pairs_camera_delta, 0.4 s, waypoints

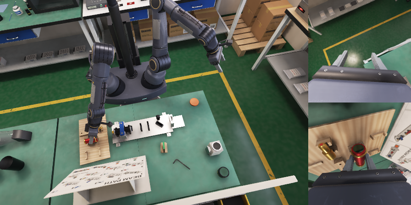R -379 221 1047, -33 78 54, 21 62 -76, 35. L 392 -220 1013, 58 50 64, -32 87 -38, 74. Base. Camera 1049, -6 -49 -87

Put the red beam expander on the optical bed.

R: position x=+87 y=-74 z=-81 rotation rx=-0.3 ry=+0.7 rz=+0.8 grip=-10 | L: position x=+0 y=+0 z=+0 rotation rx=-0.1 ry=+0.0 rz=+0.0 | base forward=+0 left=+0 turn_left=+0.0
